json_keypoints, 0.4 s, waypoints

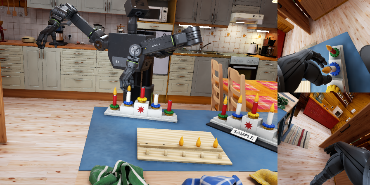R 494 -282 336, 0 0 -100, 100 0 0, 81, tips 13 -10 103, 18 89 104, 3 90 105, -11 90 102, -24 88 86. L 386 165 155, -31 22 -92, -75 54 38, 29, tips 13 -18 104, 20 -60 105, 5 -60 105, -8 -34 55, -18 -32 49. Base. Camera 1519 724 480, -88 -39 -26, -42 91 7
{"right": {"points": [493.7, -282.5, 456.4, 443.2, -282.5, 336.4, 543.8, -282.5, 336.3], "thumb": [12.5, -10.3, 103.3], "index": [17.8, 89.0, 104.3], "middle": [3.3, 89.6, 105.3], "ring": [-10.6, 89.9, 102.2], "little": [-23.7, 87.8, 85.8]}, "left": {"points": [423.7, 138.0, 265.8, 368.0, 178.3, 164.4, 404.9, 151.7, 145.5], "thumb": [12.6, -18.3, 104.5], "index": [20.0, -60.0, 104.8], "middle": [5.5, -60.2, 104.8], "ring": [-8.4, -33.8, 55.4], "little": [-18.3, -32.3, 49.5]}, "base": [0.0, 0.0, 0.000]}

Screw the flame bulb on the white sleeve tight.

{"right": {"points": [493.6, -282.6, 456.3, 443.2, -282.7, 336.3, 543.8, -282.6, 336.3]}, "left": {"points": [425.3, 189.0, 266.8, 365.6, 156.8, 164.8, 405.6, 177.7, 146.4], "thumb": [12.8, -18.7, 104.0], "index": [20.0, -59.3, 104.8], "middle": [5.5, -60.3, 104.8], "ring": [-8.5, -33.8, 55.4], "little": [-18.1, -32.3, 49.5]}}
